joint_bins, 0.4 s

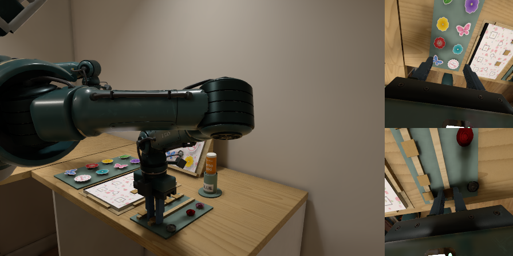R joints 100 59 -125 132 -105 67 -106, 317 -225 19, 1 0 -100, 2 -100 0, 21. L joints 100 51 -91 112 -81 94 -119, 419 205 182, 0 0 -100, -1 -100 0, 72. Torso joints 360. Base. Camera -149 -717 419, 76 61 -23, 63 -78 2

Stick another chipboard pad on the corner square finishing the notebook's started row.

133 115 139 131 141 135 140 45 128 128 128 128 128 128 128 167 128 128 128 128
